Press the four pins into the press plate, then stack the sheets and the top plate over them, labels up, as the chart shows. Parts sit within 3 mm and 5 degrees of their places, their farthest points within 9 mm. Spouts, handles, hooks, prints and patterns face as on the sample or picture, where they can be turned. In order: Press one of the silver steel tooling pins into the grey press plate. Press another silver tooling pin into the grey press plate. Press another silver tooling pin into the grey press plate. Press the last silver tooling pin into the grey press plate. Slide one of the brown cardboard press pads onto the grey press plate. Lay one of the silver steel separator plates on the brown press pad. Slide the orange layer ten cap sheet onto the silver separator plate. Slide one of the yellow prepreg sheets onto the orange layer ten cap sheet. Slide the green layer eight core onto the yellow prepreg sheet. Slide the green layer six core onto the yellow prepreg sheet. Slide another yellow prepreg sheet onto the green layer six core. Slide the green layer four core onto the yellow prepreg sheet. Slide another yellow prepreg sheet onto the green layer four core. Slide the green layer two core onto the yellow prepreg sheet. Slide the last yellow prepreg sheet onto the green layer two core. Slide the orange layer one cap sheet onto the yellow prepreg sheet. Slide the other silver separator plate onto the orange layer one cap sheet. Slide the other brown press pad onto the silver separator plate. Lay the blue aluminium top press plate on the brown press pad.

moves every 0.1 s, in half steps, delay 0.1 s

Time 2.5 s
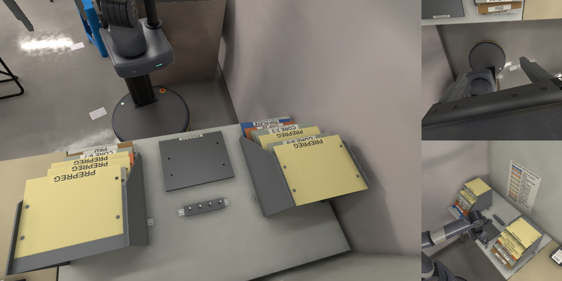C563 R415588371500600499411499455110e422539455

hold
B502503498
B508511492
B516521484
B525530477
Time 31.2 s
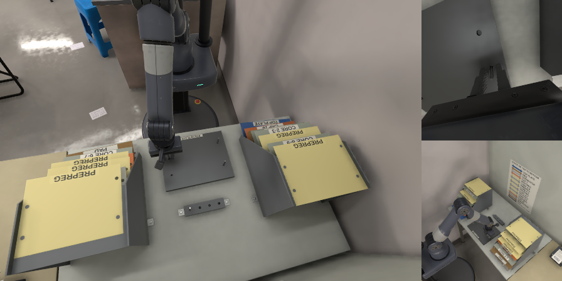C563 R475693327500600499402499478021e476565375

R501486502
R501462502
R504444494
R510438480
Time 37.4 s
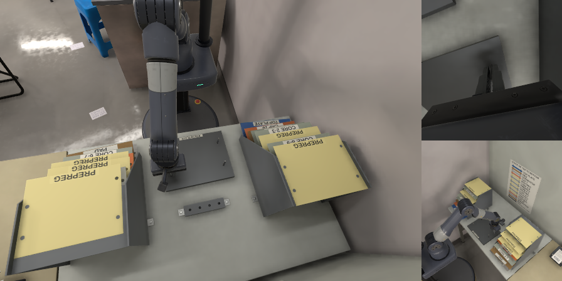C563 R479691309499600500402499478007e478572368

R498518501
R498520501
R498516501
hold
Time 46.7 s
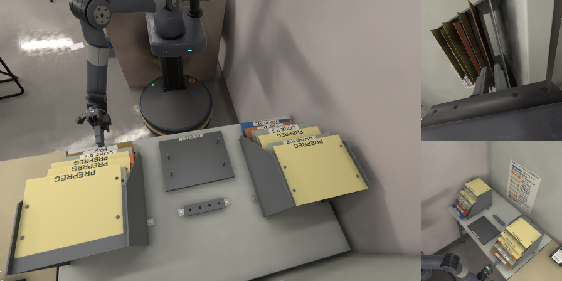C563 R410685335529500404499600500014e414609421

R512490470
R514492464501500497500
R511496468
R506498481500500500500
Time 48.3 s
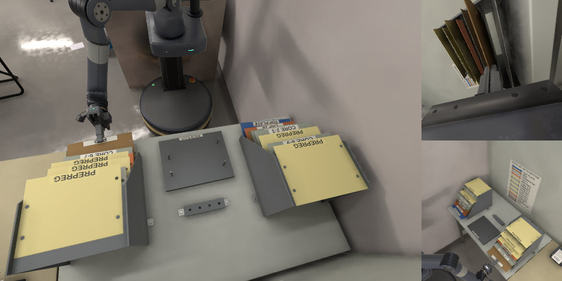C563 R410683339528499404500600499001e414606421

R480496610498504501500
R479496608500504500500
R486496605500504500500
R518498591
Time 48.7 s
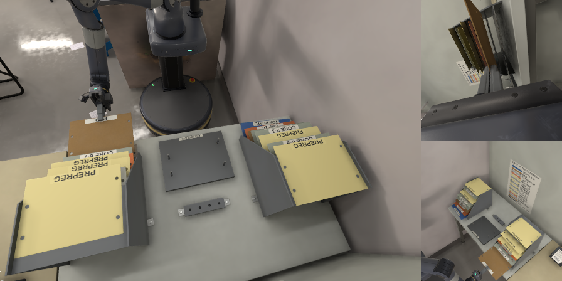C563 R406682363524500403500600499001e405601430

R552498570498502501500
R585496541
R606496517
R612498506
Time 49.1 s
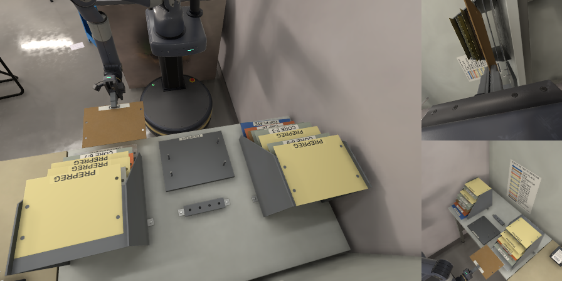C563 R419682376522499402499600499001e404598433

R613498507
R610496506
R612496506499498498500
R612498501
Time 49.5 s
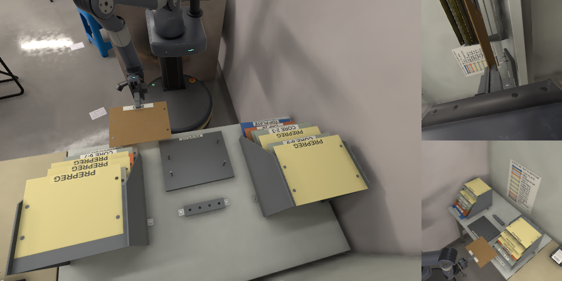C563 R444681376522499402499600499001e420599420

R609498496
R608498480
R603498465
R595498449
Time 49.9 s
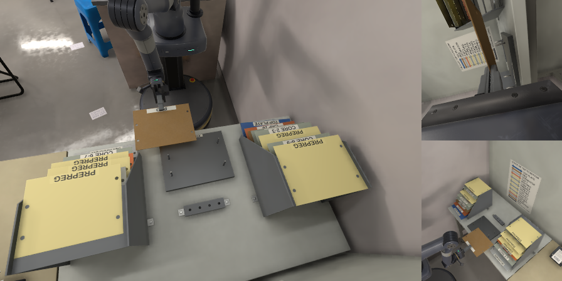C563 R467681373523499403500600499001e447601409

R586500436
R578500427
R573502422
R565502428
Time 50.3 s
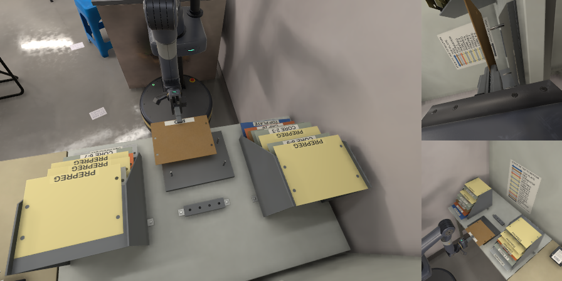C563 R486681358523498403500600498001e472599408

R553500441
R535500458
R521500474
R508498489
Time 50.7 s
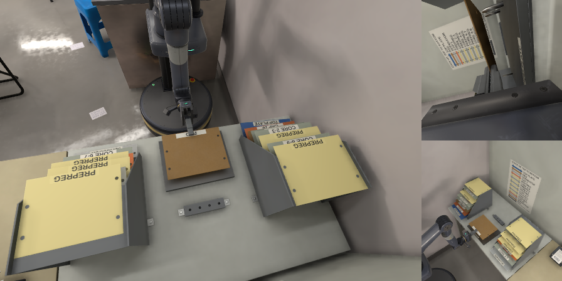C563 R497682346523499403500600499001e482599410

R502498499
hold
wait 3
R496498502
hold
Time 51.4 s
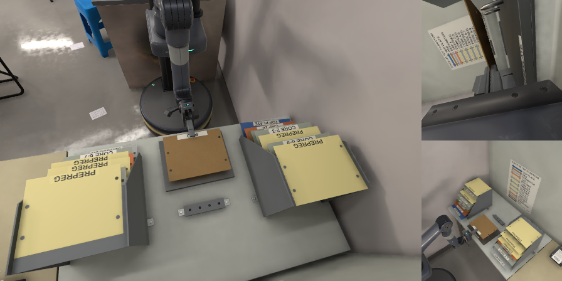C563 R498682345523499403500600499001e483599410

R496498502
hold
hold
hold
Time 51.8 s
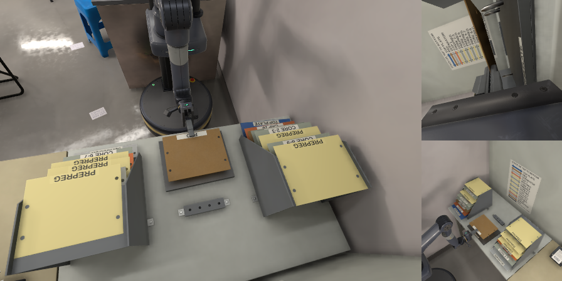C563 R497682345523499403500600499001e483599410

hold
R500502500
R500514500
R499524503501500502500
R499524503505500502500
R499524503510500502500
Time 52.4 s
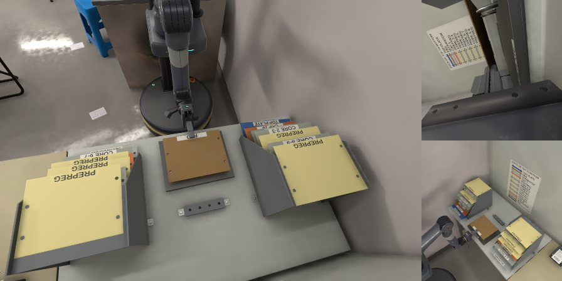C563 R497685345523499403499600499001e483602409

R499524503512500503500
R498522501510500502500
R496512502507500501500
hold
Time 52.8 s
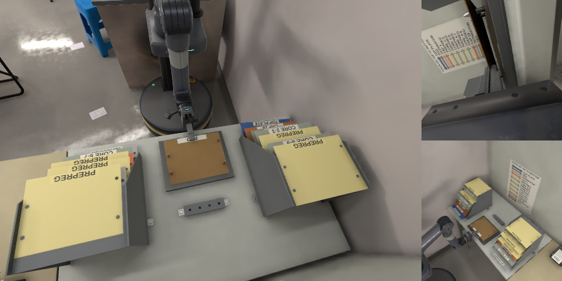C563 R497691345523507403498600507001e483603409

R499498503500500500500
hold
R499498503500500500510
R499498503500500500507
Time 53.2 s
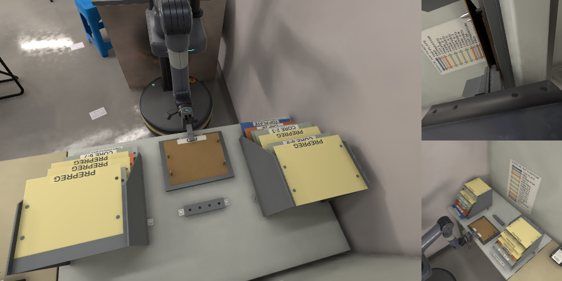C563 R497691345523509403497600508001e483602409

R498498505
R495500518
R490500534500500500507
R483498546
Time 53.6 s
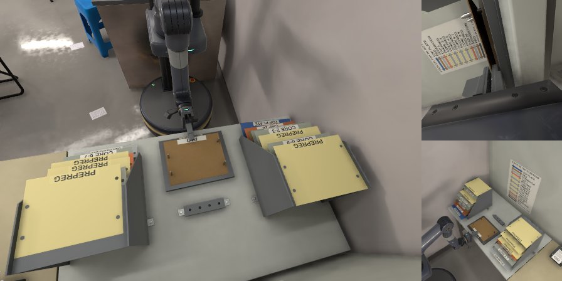C563 R497691347523509403497600508006e483602409

R471498550500500500500
R440498532497500499500
R411498505
R400500491496502500500
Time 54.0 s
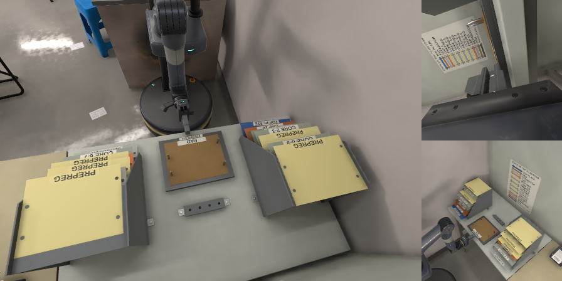C563 R490691355523508403498600507013e477603408

R400498487495502498500
R399498485495500498500
R397498486495500498500
R398500487495500498500
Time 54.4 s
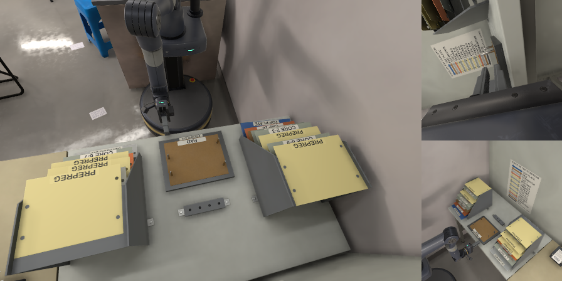C563 R468691352523504403498600504013e455605407

R400500487
R399498485497500499500
R400498482497502499500
R401498479497502499500
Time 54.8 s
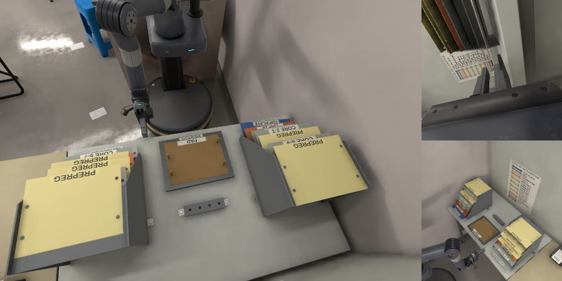C563 R446691349523501403499600501013e434607411

R403498478
R401498475
R406498472
R430498470
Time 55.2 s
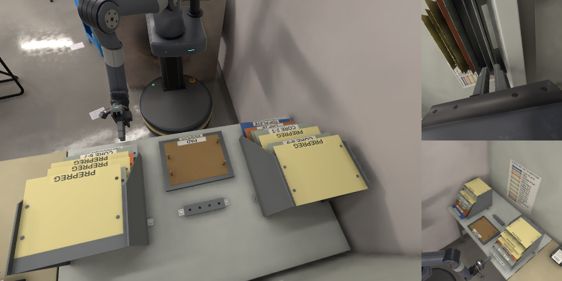C563 R424691344522500403500600500013e420609417

R455500471
R477498480
hold
hold
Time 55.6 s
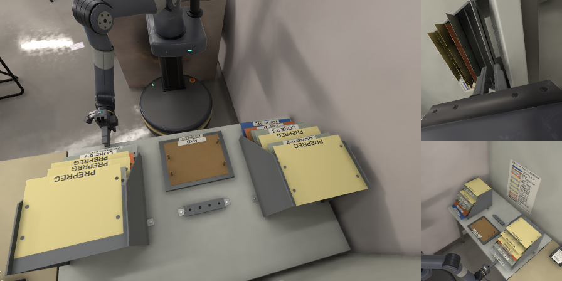C563 R412691338522500403500600500013e415612419

hold
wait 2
R503498501
R504498500
hold
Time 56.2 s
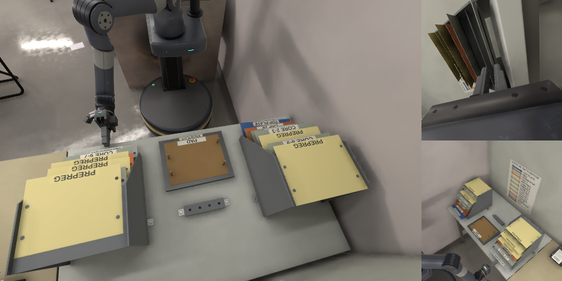C563 R412691338522500402500600500013e415612419

hold
hold
R505500487
R507500470
R509500464
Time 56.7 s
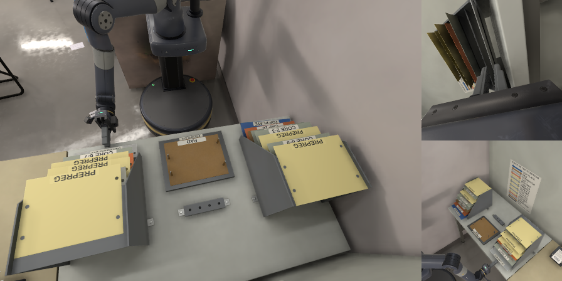C563 R413691337522500402500600500013e416612418

R508498467
R506498479
hold
hold
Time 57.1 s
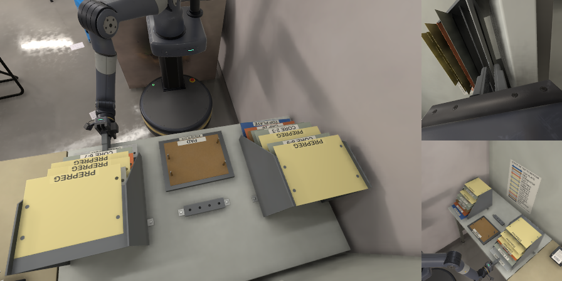C563 R415691330522500403500600500013e419614416

R499498503500500500487
hold
hold
hold
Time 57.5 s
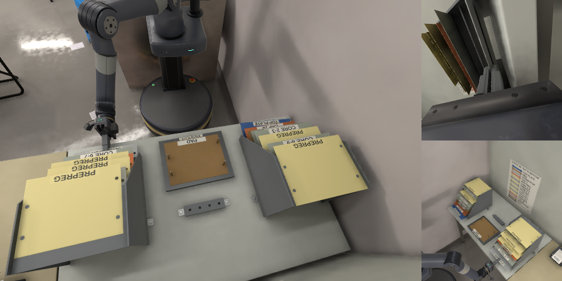C563 R414691330522500402500600500001e419614416

R501496506498500501500
R497492521497500499500
R492488542496500500500
R484488568496500500500
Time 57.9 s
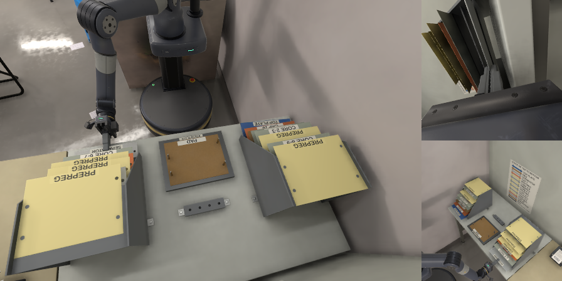C563 R414691333522500402500600500001e418614416

R479492590
R478492600
R477492603
R478492604
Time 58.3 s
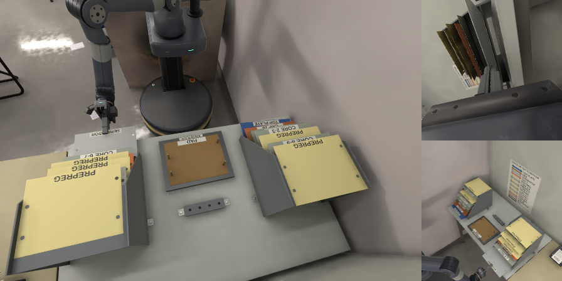C563 R410690352522500403500600499001e410609423

R478492604
R491490600
R512484592
R549472565
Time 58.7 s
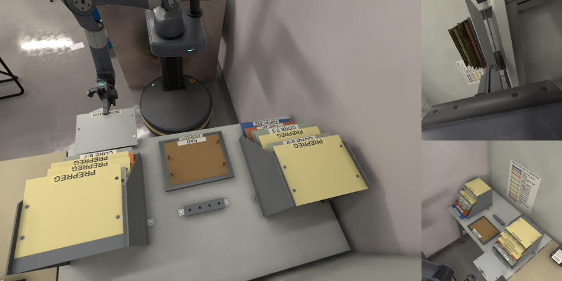C563 R407689375522500402500600499001e399606434

R584462535
R600462513
R608468507
R606480502
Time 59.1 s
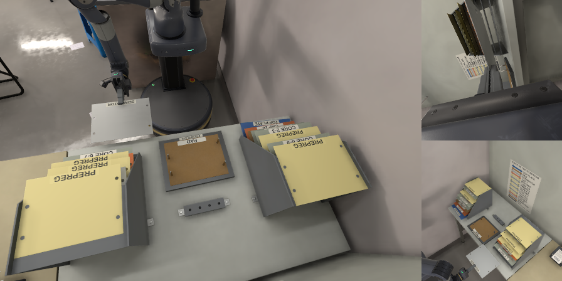C563 R425682382521499402500600499001e403600433

R606488495
R607494492496496500500
R608496489
R606496484
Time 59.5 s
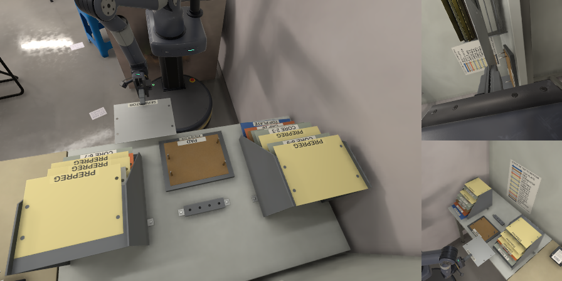C563 R448681380522499402499600499001e422600419

R604496476496496497500
R598498463
R594498452
R587498442496498500500
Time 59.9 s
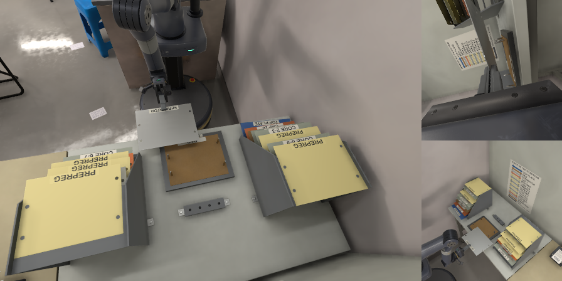C563 R470681373523499403500600499001e450601408

R580498432
R573498426
R568498425
R559496433
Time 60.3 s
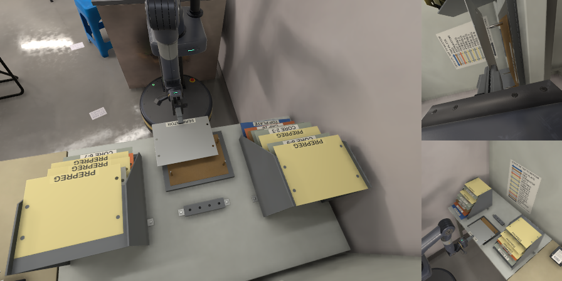C563 R488682357523499403500600499001e473599409

R548496443
R532496460
R519496475
R507496488
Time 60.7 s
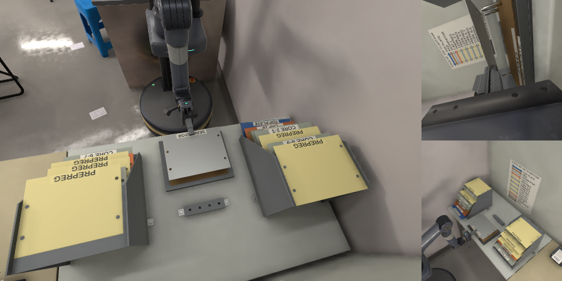C563 R497682346524499403500600499001e482599410

R501496497
hold
R496494502495500498500
hold
hold
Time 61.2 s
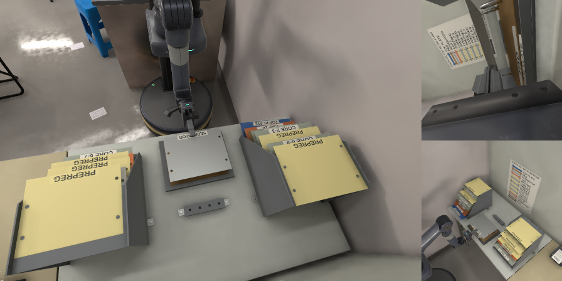C563 R498682345524498403500600498001e483599410

hold
hold
R498496501
R496496500
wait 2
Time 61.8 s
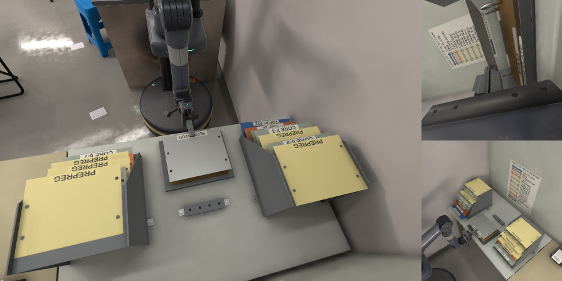C563 R497682345524498403500600498001e483599410

hold
R499496503497502499500
R499500503498502501500
R499510503
R499520503
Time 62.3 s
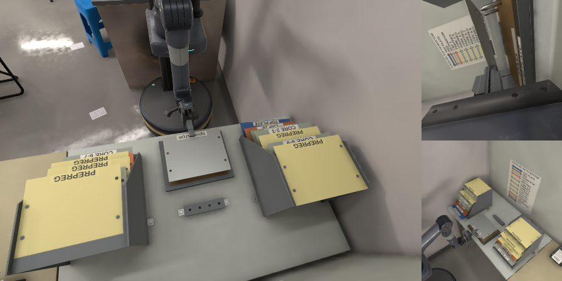C563 R497683345523499403499600499001e483599410

R499522503500500500500
R499522503505500502500
R499522503508500503500
R498518501507500501500
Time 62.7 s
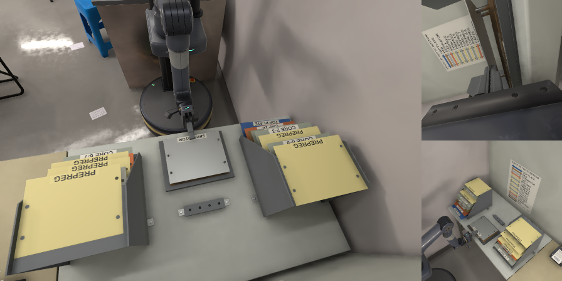C563 R498688345523503403498600503001e483603409

R499510503
hold
hold
hold
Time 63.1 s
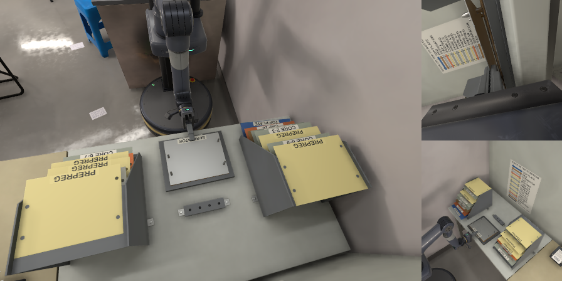C563 R498691345523506403498600506001e483603409

R497496504502502499510
R497496504502502499506
hold
R499500503498500501500
R496498511
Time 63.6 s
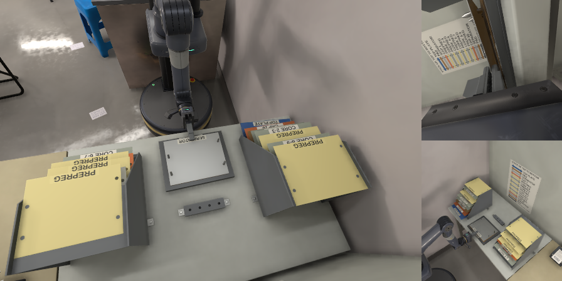C563 R497691345522507403498600507004e483603409

R493498528
R492494544499500498505
R496492555
R523488551497500499500
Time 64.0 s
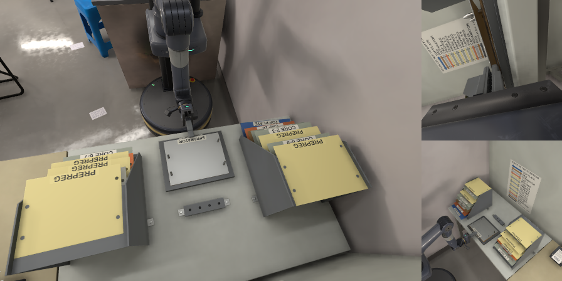C563 R497691350523507403498600507009e484602409

R561486535496502500500
R589482523494502501500
R600480518493500499500
R598482514495500498500
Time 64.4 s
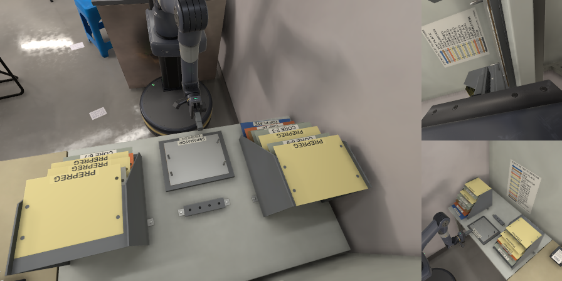C563 R508688359522504403498600504009e497601414

R596482515495502498500
R598484519
R598490519497500499500
R596494520
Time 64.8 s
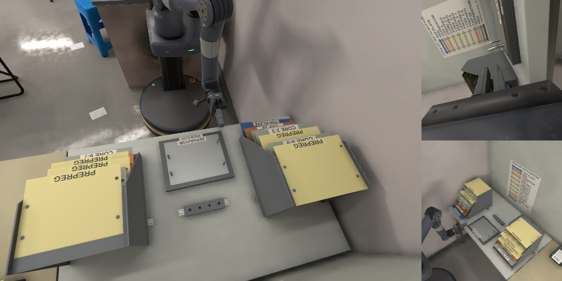C563 R531684362521501402499600500009e515600424

R595496522
R595498522
R595498522499500498500
R597498522
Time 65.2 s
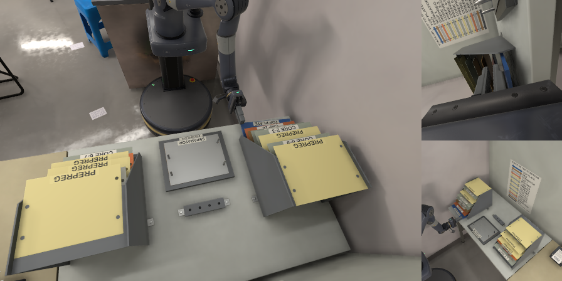C563 R553684366521500402499600499009e528602435

R598498519
R587498509
R568498498
R541498493
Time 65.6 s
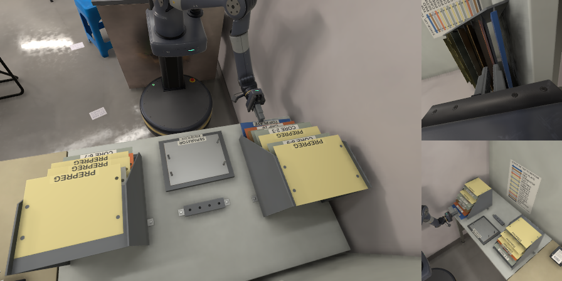C563 R574684369521499402500600499009e537606444

R516498497
hold
hold
hold
hold
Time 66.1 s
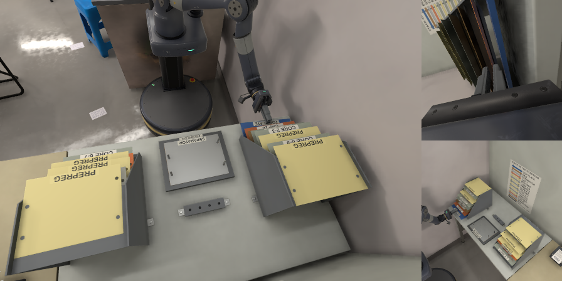C563 R580684368521499402500600499009e538608445

R496498500
hold
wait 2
R499496485
R502496468
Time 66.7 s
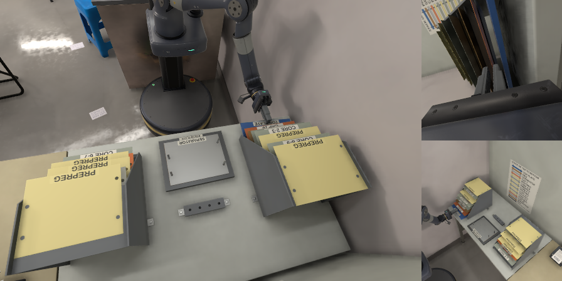C563 R579684368521499402500600499009e538608445

R504498462
R507498468
R504498480
hold
